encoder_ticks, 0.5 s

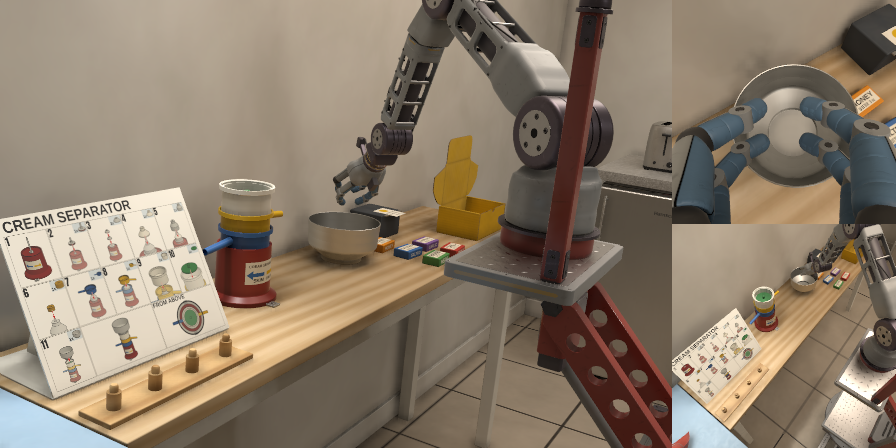R joints 32 53 104 0 -22 90, 784 -382 186, 61 -38 -69, -53 -85 -1, 28, tips 18 -22 147, 18 22 147, -18 22 146, -18 -22 146. Torso joints 582. Base. Camera -212 1382 624, 49 -84 -25, -85 -52 8
2407,2647,3226,2050,1795,3076,28,18,-22,147,18,22,147,-18,22,146,-18,-22,146,582,0,0,2048

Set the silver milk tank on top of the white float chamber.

2495,2719,3164,2052,1752,3072,28,18,-22,147,18,22,147,-18,22,146,-18,-22,146,582,0,0,2048
